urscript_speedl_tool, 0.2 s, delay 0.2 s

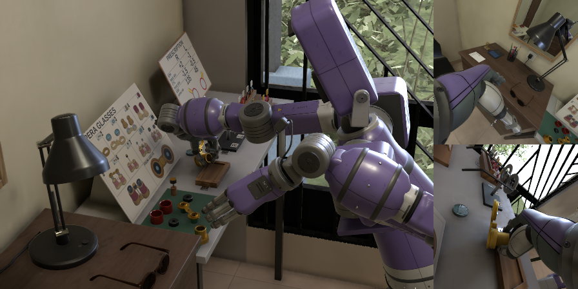R -55 1133 1988, 17 98 -6, 78 -10 62, 15, tips 19 32 124, 24 66 126, 6 58 123, -10 43 56. L 10 787 1226, -30 67 68, 81 -20 56, 96, tips 15 12 123, 21 -106 124, 4 -106 125, -13 -107 122. Base. Camera 1169, -1 48 88, 100 2 0

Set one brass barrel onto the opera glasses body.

speedl(in_tool([0.002, -0.001, -0.018, 0.00, 0.00, 0.00]), a=5) # right
rq_move(255) # right
set_thumb([0.001, 0.006, 0.001]) # right
set_index([0.000, 0.000, 0.000]) # right
set_middle([0.000, 0.000, 0.000]) # right
set_ring([0.000, 0.000, 0.000]) # right
speedl(in_tool([0.000, 0.000, 0.000, 0.00, 0.00, 0.00]), a=5) # left
rq_move(0) # left
set_thumb([0.000, 0.000, 0.000]) # left
set_index([0.000, 0.000, 0.000]) # left
set_middle([0.000, 0.000, 0.000]) # left
set_ring([0.000, 0.000, 0.000]) # left
set_base([0.000, 0.000, 0.00])
